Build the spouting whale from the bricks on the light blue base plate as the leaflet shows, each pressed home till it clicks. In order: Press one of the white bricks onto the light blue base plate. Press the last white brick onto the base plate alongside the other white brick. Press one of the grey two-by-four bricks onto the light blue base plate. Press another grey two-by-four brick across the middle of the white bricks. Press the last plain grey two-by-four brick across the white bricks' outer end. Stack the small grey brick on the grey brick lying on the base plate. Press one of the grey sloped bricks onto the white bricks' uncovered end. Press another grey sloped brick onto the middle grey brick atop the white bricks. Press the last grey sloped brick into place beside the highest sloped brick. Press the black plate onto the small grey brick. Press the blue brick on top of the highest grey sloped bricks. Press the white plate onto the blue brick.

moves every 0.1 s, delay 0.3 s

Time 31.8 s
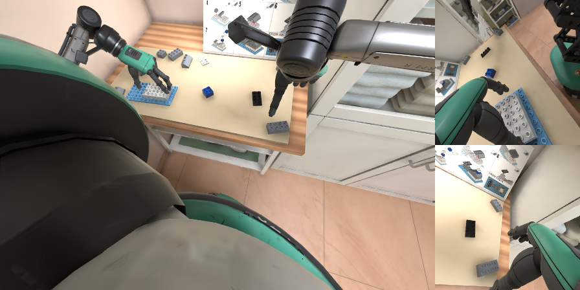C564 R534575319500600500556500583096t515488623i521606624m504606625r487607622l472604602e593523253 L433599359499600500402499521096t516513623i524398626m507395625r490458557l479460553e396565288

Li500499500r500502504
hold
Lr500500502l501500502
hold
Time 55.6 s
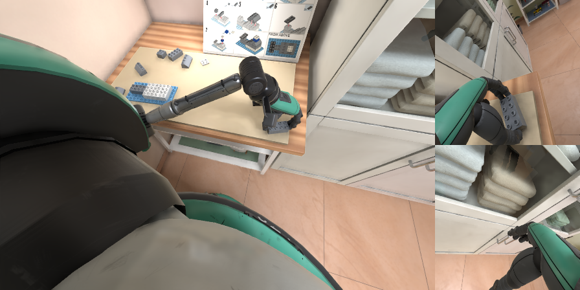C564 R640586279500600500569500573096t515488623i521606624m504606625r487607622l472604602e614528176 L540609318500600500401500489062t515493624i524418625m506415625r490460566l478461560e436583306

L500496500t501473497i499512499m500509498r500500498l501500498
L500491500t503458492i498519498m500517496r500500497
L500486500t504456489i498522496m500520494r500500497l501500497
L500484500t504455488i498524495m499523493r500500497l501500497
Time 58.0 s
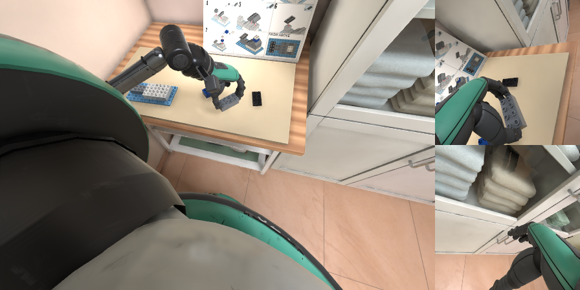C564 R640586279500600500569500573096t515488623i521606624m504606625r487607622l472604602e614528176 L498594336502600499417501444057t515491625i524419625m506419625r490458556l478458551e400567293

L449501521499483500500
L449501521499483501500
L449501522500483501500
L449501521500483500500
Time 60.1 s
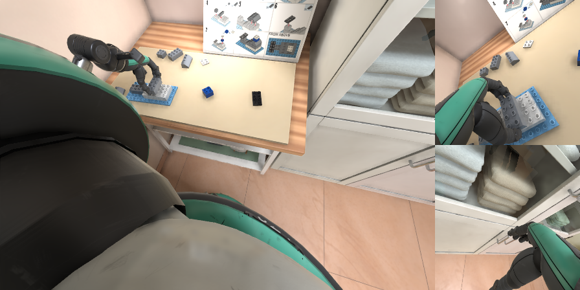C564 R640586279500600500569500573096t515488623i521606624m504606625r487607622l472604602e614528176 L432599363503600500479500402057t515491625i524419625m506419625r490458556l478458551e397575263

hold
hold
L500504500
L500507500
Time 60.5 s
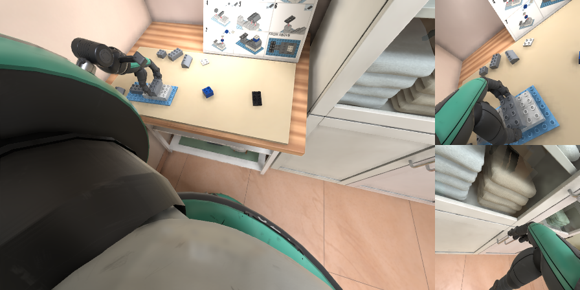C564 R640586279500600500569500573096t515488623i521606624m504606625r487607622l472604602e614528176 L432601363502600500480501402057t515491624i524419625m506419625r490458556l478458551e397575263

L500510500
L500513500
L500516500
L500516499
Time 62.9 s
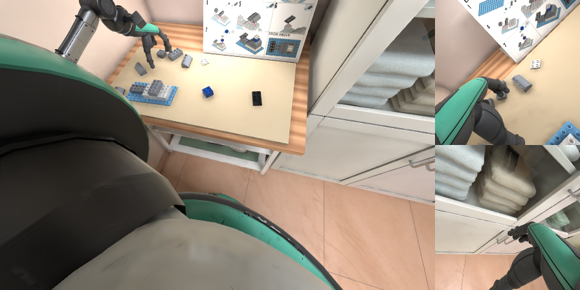C564 R640586279500600500569500573096t515488623i521606624m504606625r487607622l472604602e614528176 L438592393501600499452499412087t515504624i524403625m506402625r490460564l479461558e396560293

L504505532501508500500
L506508531501508500500e540516528
L508515531501508500500e546514529
L509521526501508501500
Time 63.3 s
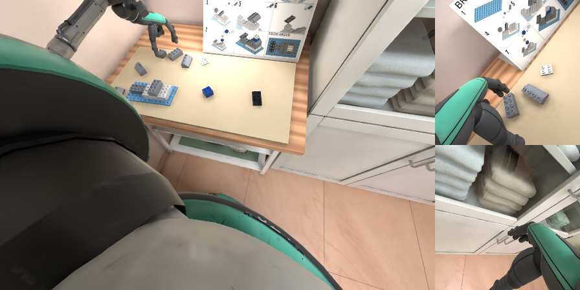C564 R640586279500600500569500573096t515488623i521606624m504606625r487607622l472604602e614528176 L440592408500600499440500420087t515504624i524403625m506402625r490460566l478461559e402550309

L507520516501505501500
L504516506
L501508501
hold
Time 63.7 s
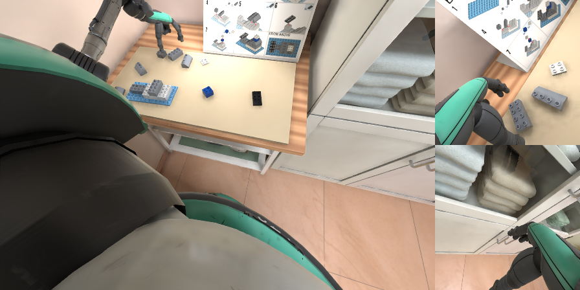C564 R640586279500600500569500573096t515488623i521606624m504606625r487607622l472604602e614528176 L442599420500600499431500427087t515504624i524403625m506402625r490460566l478461559e419554320

hold
hold
L499505499t500494500i500506500m501506500
L497511498
L498515499t500494500i500506500m500506500
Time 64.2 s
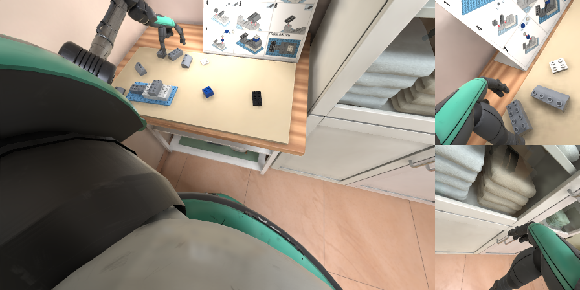C564 R640586279500600500569500573096t515488623i521606624m504606625r487607622l472604602e614528176 L443602421500600500431500427087t515504624i524403625m506402625r490460566l478461559e423554322

L499515500t500494500i500506500m500505500
L500510500t500494500i500506500m500505500
Lt500495500i500506500m500505500
Lt500495500i500506500m500505500
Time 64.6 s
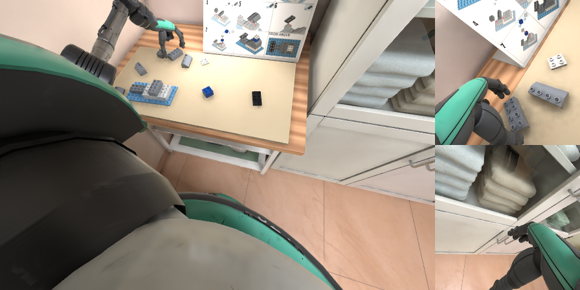C564 R640586279500600500569500573096t515488623i521606624m504606625r487607622l472604602e614528176 L442606420500600500431500427075t515498624i524409625m507408625r490460566l478461559e423556322

Lt500495500i500506500m500505500
Lt500500501i499500500m500505500
Lt500499500i500501500m500500501
Lt501482499i499508500m500506499r500500499l500499499
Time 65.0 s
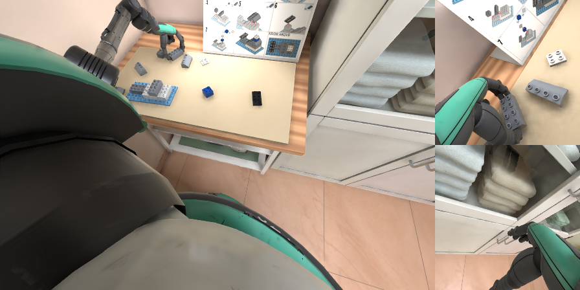C564 R640586279500600500569500573096t515488623i521606624m504606625r487607622l472604602e614528176 L442609420500600500431500427062t515493624i524416625m506414625r490460566l478461559e424556322

L500499500t502465494i499516498m500514497r500500497l501499498
L500496500t504455488i498523496m499521494l501499497
L500492500r500500497
L499486500t504456488i498525496m499522494r500500497l500500498
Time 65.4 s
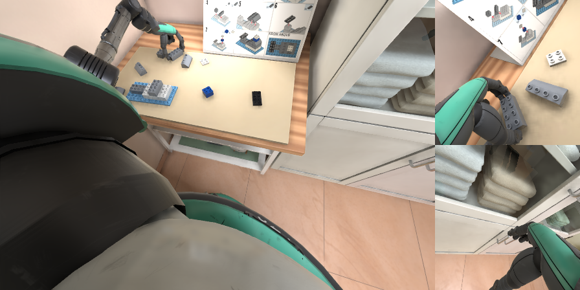C564 R640586279500600500569500573096t515488623i521606624m504606625r487607622l472604602e614528176 L442608420500600500431500427060t515492624i524417625m506416625r490460566l478461559e424556322

L499483500r500500497l500500498
L500488499r500500497l500500498
L500495499
Lr500499497l500499498
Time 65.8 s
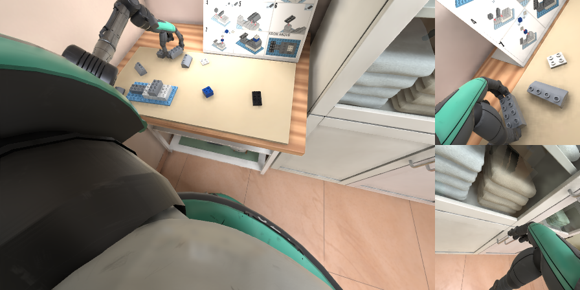C564 R640586279500600500569500573096t515488623i521606624m504606625r487607622l472604602e614528176 L442606420500600500431500427057t515489625i524417625m506417625r490460562l479460556e423556322

hold
L500498500
L500490497500499500500r499499498l500499498
L500480491500497500500
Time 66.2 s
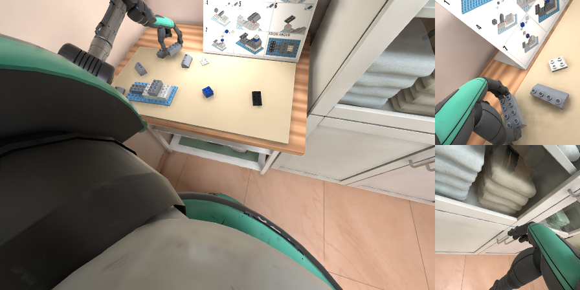C564 R640586279500600500569500573096t515488623i521606624m504606625r487607622l472604602e614528176 L442602420500600500431500427057t515490625i524418625m506417625r490459559l479460554e422555322

L498476478500494500500
L498478466499491499500
L500484460499491499500e458497466
L501490460499491499500e471507467
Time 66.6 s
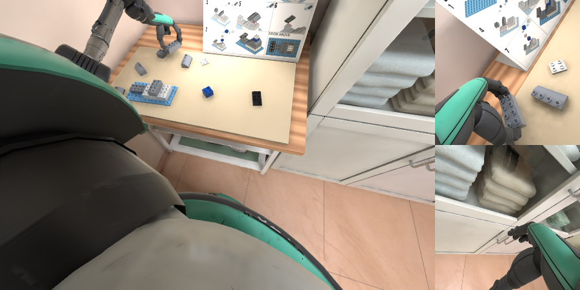C564 R640586279500600500569500573096t515488623i521606624m504606625r487607622l472604602e614528176 L442598419500600500433500426057t515490625i524418625m506417625r490458556l478459551e418555320

L500495461499490499500e479516466
L499497457499489499500e484522463
L498499451498488499500
L497499449498486499500
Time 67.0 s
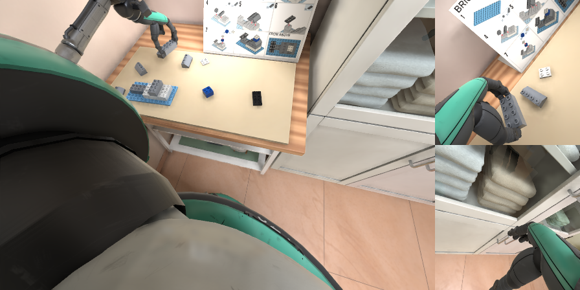C564 R640586279500600500569500573096t515488623i521606624m504606625r487607622l472604602e614528176 L442591404500600500442500418057t515490625i524418625m506417625r490458556l478458551e402555307

L497501449499486500500
L497502449499487500500
L497505451498487499500
L498510458498489499500
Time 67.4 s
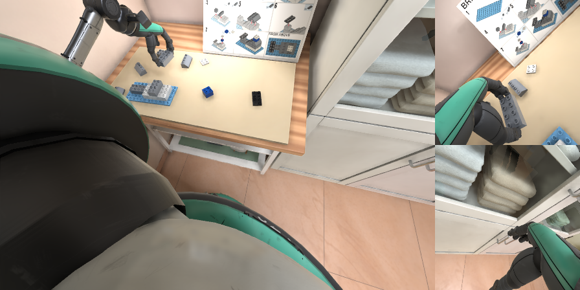C564 R640586279500600500569500573096t515488623i521606624m504606625r487607622l472604602e614528176 L442590385502600499458500409057t515490625i524418625m506417625r490458556l478458551e397565290

L498516468499492500500
L499519482499495500500
L500517493
L500510499
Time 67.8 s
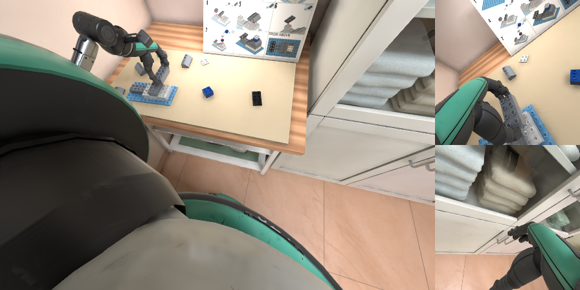C564 R640586279500600500569500573096t515488623i521606624m504606625r487607622l472604602e614528176 L441592365503600499474500403057t515490625i524418625m506417625r490458556l478458551e397574272

hold
hold
hold
hold
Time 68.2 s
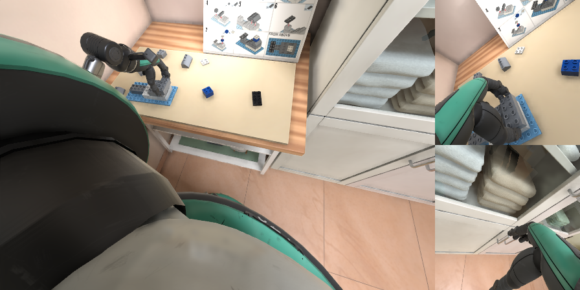C564 R640586279500600500569500573096t515488623i521606624m504606625r487607622l472604602e614528176 L441599360503600499479500402057t515490625i524418625m506417625r490458556l478458551e398576265

L499501500
L497502501500500501500
L497503501500499501500
L497503500501499501500
L498503500
L499502500
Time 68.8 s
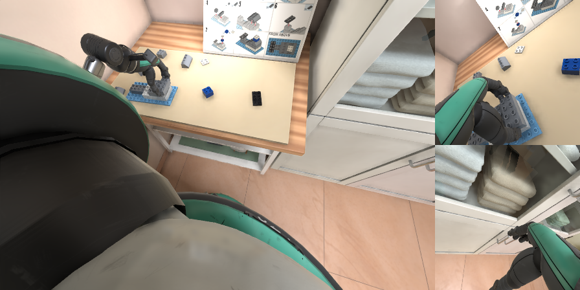C564 R640586279500600500569500573096t515488623i521606624m504606625r487607622l472604602e614528176 L440599360502600499479499402057t515490625i524418625m506417625r490458556l478458551e398576265

L500503500
L500503500
hold
hold
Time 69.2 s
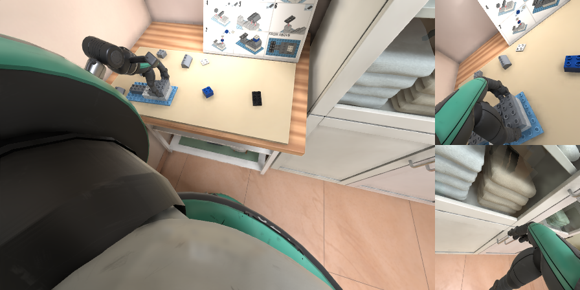C564 R640586279500600500569500573096t515488623i521606624m504606625r487607622l472604602e614528176 L439600361502600500479500402057t515490625i524418625m506417625r490458556l478458551e398576264

L500503500
L500506500
L500509500
L500513500
L500515500
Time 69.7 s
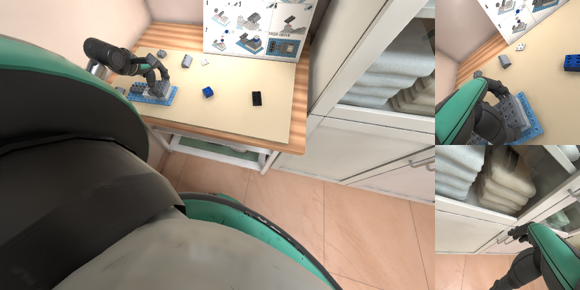C564 R640586279500600500569500573096t515488623i521606624m504606625r487607622l472604602e614528176 L439601361501600500479500402057t514490625i524418625m506417625r490458556l478458551e399577264

L499516500
hold
hold
hold
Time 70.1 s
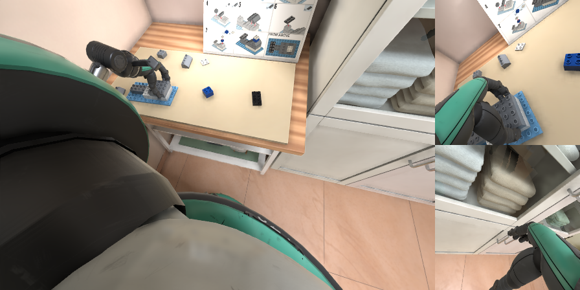C564 R640586279500600500569500573096t515488623i521606624m504606625r487607622l472604602e614528177 L439602362502600501479501402057t514490625i524418625m506418625r490458556l478458551e399577264

hold
L499509499t502476497i499512499m500511498r500499500
L499503500t500499500i500500501m500501500r500500499
L499502500t500501500i500499500m500499500r500501500
Lt500501500i500499500m500499500r500501500
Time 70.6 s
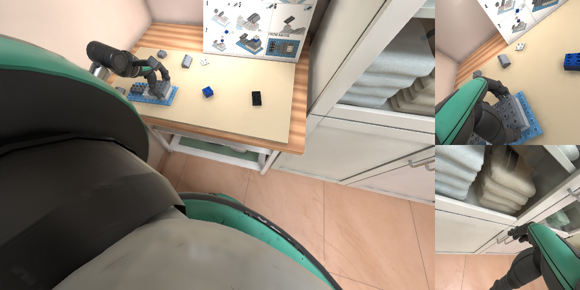C564 R640586279500600500569500573096t515488623i521606624m504606625r487607622l472604602e614528177 L439602362501600501480501402057t514490624i524418625m506418624r490458556l478458551e399577264

Lt500501500i500498500m500498500
L500499499t500502500i500498500m500498500r500499500
L500493500t500508500i500492500m500491501r500500503l500501503
L500486500t501508500i500490500m500488501r500501504
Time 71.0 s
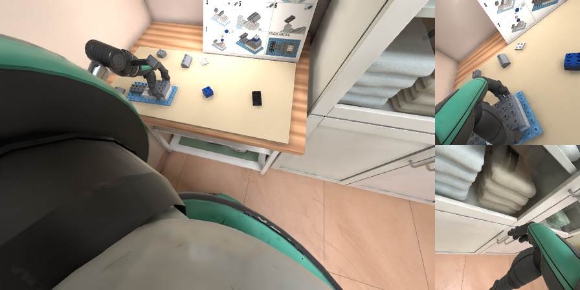C564 R640586279500600500569500573096t515488623i521606624m504606625r487607622l472604602e614528176 L439602361501600500480500402062t514493624i524416626m506416625r490459556l478458551e399577263

L500482500t501505500i500493500m500492501r500501507l501502506
L500482500t501501500i500499500m500499500
L500489500t500499500m500503500r500500502l500500503
Lr500500502l500500502
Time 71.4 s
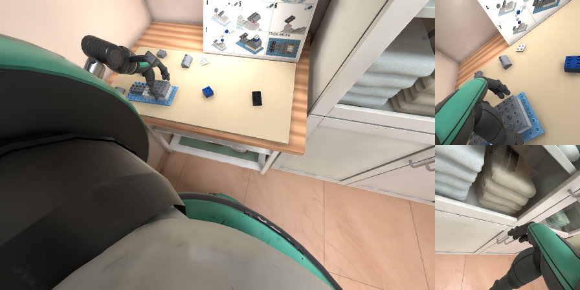C564 R640586279500600500569500573096t515488623i521606624m504606625r487607622l472604602e614528176 L439599361502600500479500402079t515500624i524407626m506405626r490459559l478459554e399576264

Lr500500502
hold
L499499501t500497500m500502500r500500502l501500501
L498493508500501500500t500492500i500506500m500508500
L496489517500502500500t500488500i500510500m500511500
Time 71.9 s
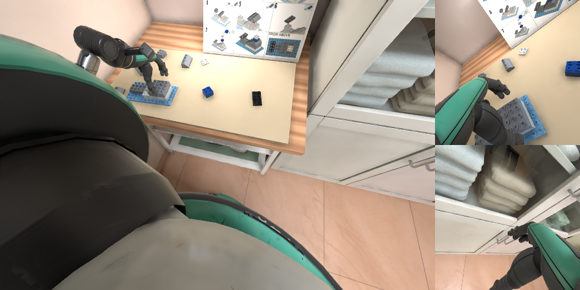C564 R640586279500600500569500573096t515488623i521606624m504606625r487607622l472604602e614528176 L439595361502600500480500402078t515500624i524407626m506407626r490460565l478461559e398576266

L493491531500504500500t500495500i500510500m500505500
L491495542500505500500t500496500i500503500m500504500
L490498548500506500500t500501500i500499500m500501500
L490499549501506501500t500491500i500502500m500506499r500500499l500500499e498478538
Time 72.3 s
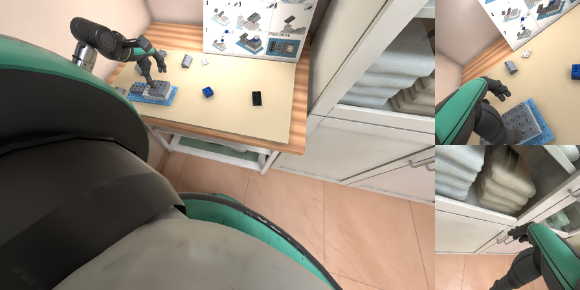C564 R640586279500600500569500573096t515488623i521606624m504606625r487607622l472604602e614528176 L438592366502600500477500403060t515491624i524415626m506416626r490460566l479461559e397575270

L490500549501506501500t500499500i500501500m500501500r500501500l500501500
L490500549501506500500t500493499i500503499m500504499r500500499
L489501549501506500500t500502500i500501500m500499500r500500501l500500501
L489501549501506500500m500499500
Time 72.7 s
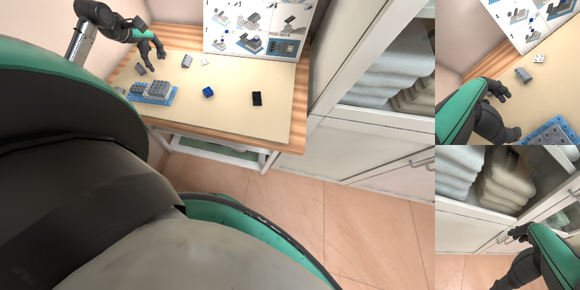C564 R640586279500600500569500573096t515488623i521606624m504606625r487607622l472604602e614528176 L434591385501600499469499405053t515487625i524417626m506420625r490460566l479461559e397567285

L490503544501505500500
L491505538502504500500
L492509534502504500500e523494527
L493514532502504500500
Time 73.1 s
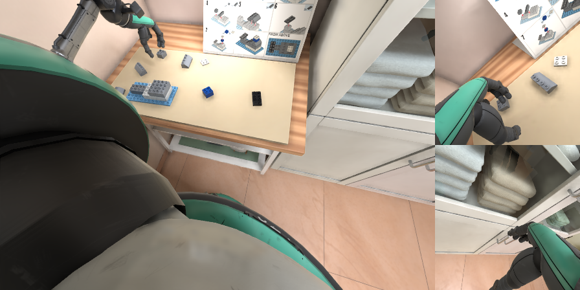C564 R640586279500600500569500573096t515488623i521606624m504606625r487607622l472604602e614528176 L430592406501600498461499408053t515487624i524419626m506419625r490460566l479461560e399556302

L495519527501503501500
L500521517501502501500
L502517508
L501510502
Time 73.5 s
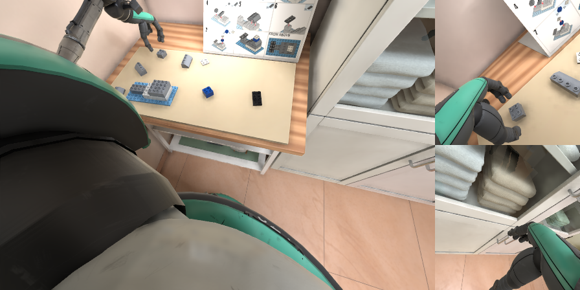C564 R640586279500600500569500573096t515488623i521606624m504606625r487607622l472604602e614528176 L426596419501600499456500410054t515487625i524419626m506419625r490460566l479461560e409552314

hold
L500500500500501500500
hold
hold
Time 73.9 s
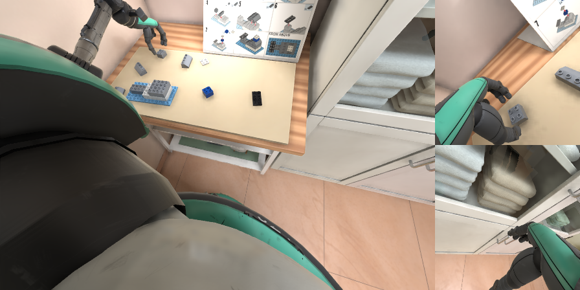C564 R640586279500600500569500573096t515488623i521606624m504606625r487607622l472604602e614528176 L426602422500600500455500411054t515487625i524419626m506419625r490460566l479461560e416554319

L500505501500499500500t500496500i500504500m500504500
L500510501t500495500i500505500m500505500
L500514501t500495500i500505500m500505500
L500514501t500496500i500506500m500505500
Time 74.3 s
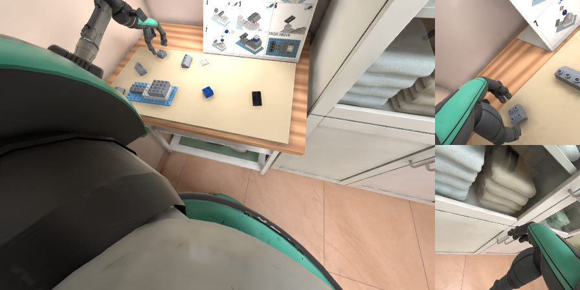C564 R640586279500600500569500573096t515488623i521606624m504606625r487607622l472604602e614528176 L426602423500600500454500411053t515487625i524419626m506419625r490460566l479461560e416554319

Lt500496500i500507500m500505500
L500503500t500496500i500507500m500505500
L500500499t500496500i500507500m500505500
Lt500495500i500507500m500505500
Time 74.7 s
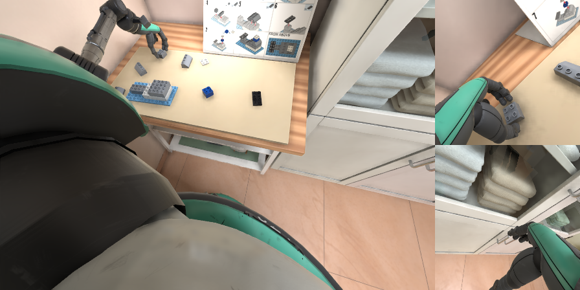C564 R640586279500600500569500573096t515488623i521606624m504606625r487607622l472604602e614528176 L426608423500600500455500411041t515482625i524426626m506426625r490460566l479461560e418555320

Lt500495500i500507500m500505500
Lt500500499i500502499m500505500
Lm500502500
L500499500t501482496i499510497m500506498r500500498l500500499
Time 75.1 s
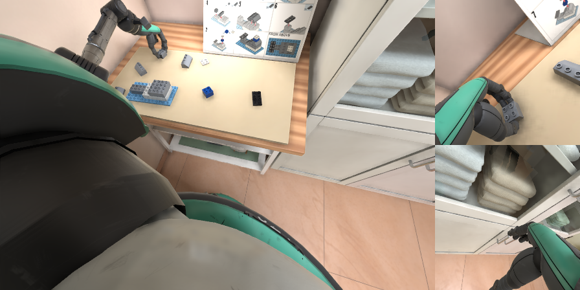C564 R640586279500600500569500573096t515488623i521606624m504606625r487607622l472604602e614528176 L426608423500600500455500411030t515478625i524434626m506432625r490460566l479461560e418555320

L500496500t503466489i498517494m500512494r500500497l501500497
L500491500t505456482i496523492m499518491r500500497
L500486500i496523491r500500497l501499497
L499484500r500500497l501500497
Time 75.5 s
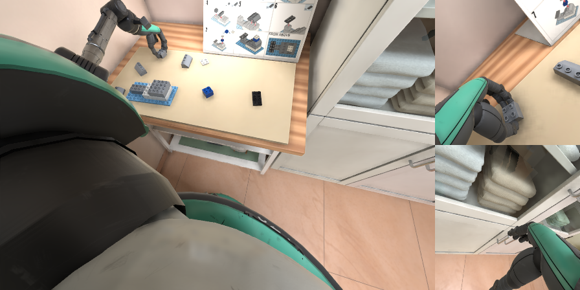C564 R640586279500600500569500573096t515488623i521606624m504606625r487607622l472604602e614528176 L426608423500600500455500411027t515477624i524436625m506435625r490460565l479461559e418555319

L500488500t506459482r500500497l500500498
Lr500500497l500500498
hold
Lm500519491r500499497l500499498
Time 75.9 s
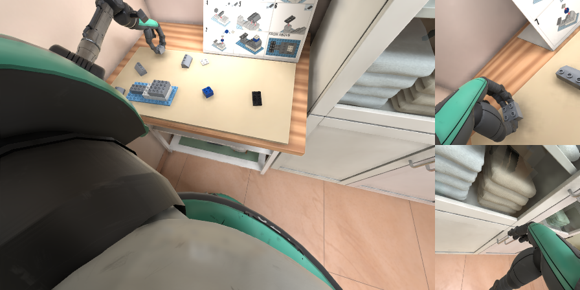C564 R640586279500600500569500573096t515488623i521606624m504606625r487607622l472604602e614528176 L426602423500600500455500411025t514475624i525436626m506435625r490460561l479461555e417554319

L499498499
L498490494500499500500
L495482488500498500500r500499498l500499498
L492483479500497500500
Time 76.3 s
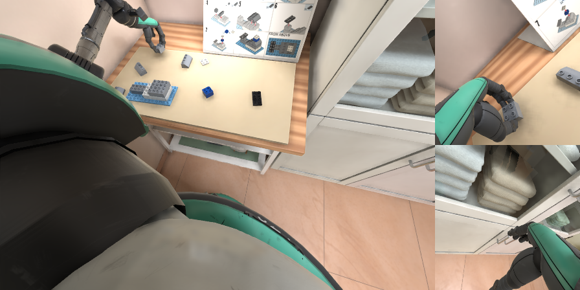C564 R640586279500600500569500573096t515488623i521606624m504606625r487607622l472604602e614528176 L426602423500600500455500411025t514475624i525436626m507435625r490460558l479460553e417553319

L492488471500496500500e466499471
L492491467500495499500t507459482m497519491r499498499e471507468
L490494463500495499500e478518464
L487497458500494500500e482524461
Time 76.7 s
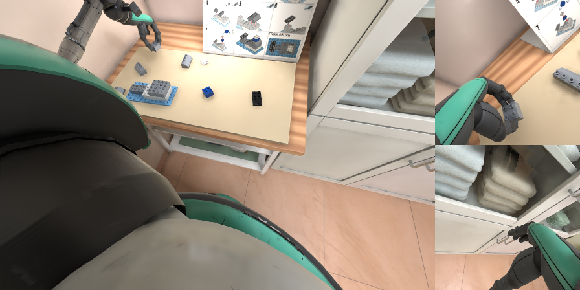C564 R640586279500600500569500573096t515488623i521606624m504606625r487607622l472604602e614528176 L424596417500600500458500409025t514476624i525436626m508435625r490459556l478459551e409552314

L484500454499493500500
L483500451499492500500
L482500449499492500500
L482501449499492500500
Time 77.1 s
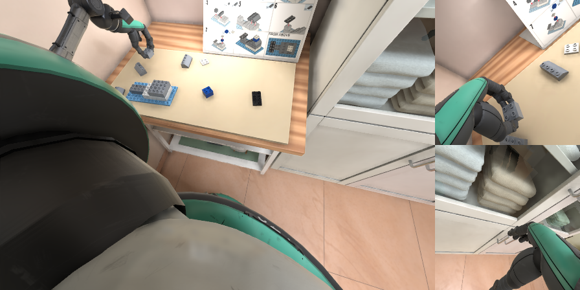C564 R640586279500600500569500573096t515488623i521606624m504606625r487607622l472604602e614528176 L419594401500600501465501406025t515476624i525436626m506435625r490457556l478459551e398558299

L483503452499493500500
L485506457499494500500
L489510468499495500500
L494514480
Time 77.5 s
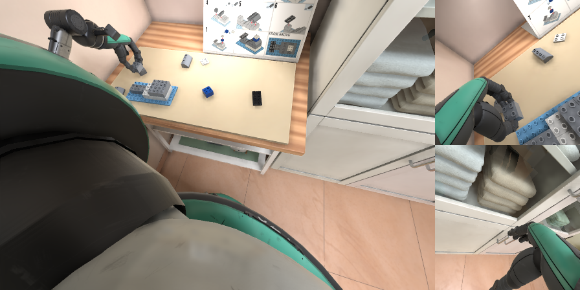C564 R640586279500600500569500573096t515488623i521606624m504606625r487607622l472604602e614528176 L412593380500600502476502403025t515476624i525436626m506435625r490457556l478459551e395569279

L497511491499498500500
hold
L500501499
hold
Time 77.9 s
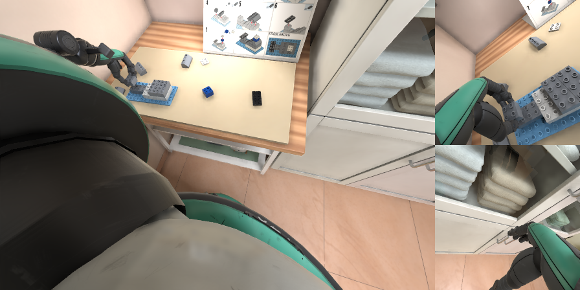C564 R640586279500600500569500573096t515488623i521606624m504606625r487607622l472604602e614528176 L409597368500600501482501402025t515476624i525436626m506435625r490457556l478459551e397575265

L500500500
L500501500
L500503500
L500505500501500500500
L500505500
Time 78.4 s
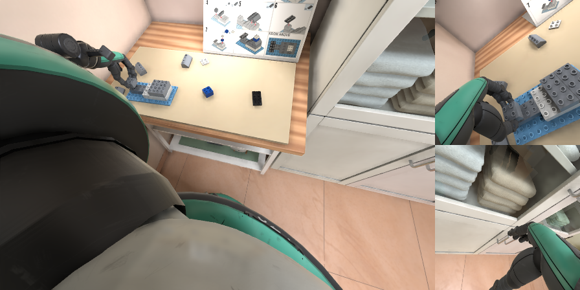C564 R640586279500600500569500573096t515488623i521606624m504606625r487607622l472604602e614528176 L408598368500600501483501402025t515476624i525436626m506435625r490457556l478459551e397575264

L500505500
L499504500
L499503500t507458482i495523491
hold
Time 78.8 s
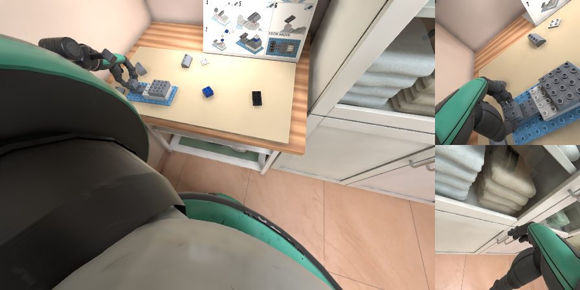C564 R640586279500600500569500573096t515488623i521606624m504606625r487607622l472604602e614528176 L408600368500600502482502402025t515476624i525436626m506435625r490457556l478459551e398576263

hold
L499501500500501500500
L499500500499502499500
hold
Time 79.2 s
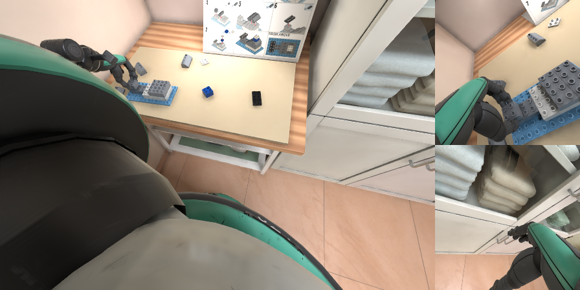C564 R640586279500600500569500573096t515488623i521606624m504606625r487607622l472604602e614528176 L408601368500600502482502402025t516476624i522435626m506436625r490457556l478459551e398576263

L499502500
hold
Lt503458482m500516492
hold
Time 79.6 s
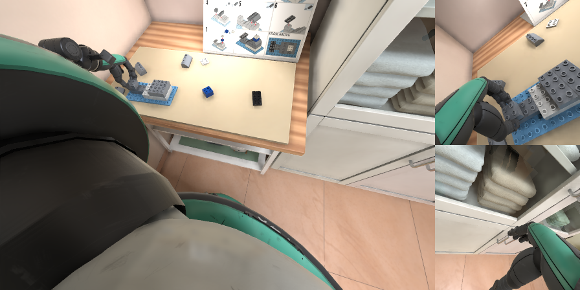C564 R640586279500600500569500573096t515488623i521606624m504606625r487607622l472604602e614528176 L408600368500600501481501402025t518476624i521435626m506436624r490457556l478459551e398576264

hold
L499500501500507499500t502459481
L499499501499513498500
L499501501499510499500
L500502500
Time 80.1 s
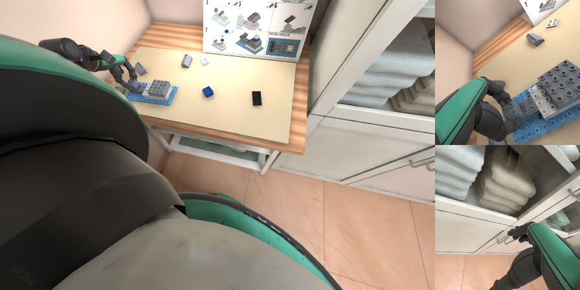C564 R640586279500600500569500573096t515488623i521606624m504606625r487607622l472604602e614528176 L408601368501600501480501402025t518476624i521435626m507436624r490457556l478459551e398576264

Lt502459482
L500502500
hold
hold
